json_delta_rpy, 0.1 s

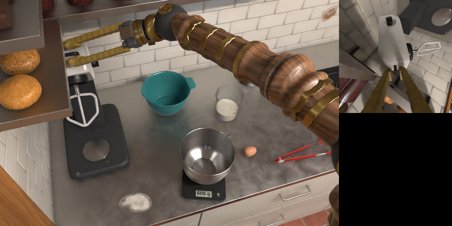R 843 507 501, 33 86 -38, -77 0 -64, 27. Camera 91 438 1098, 59 -18 -79, -29 -96 1

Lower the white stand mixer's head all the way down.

{"arm": {"grip": 0.00}}
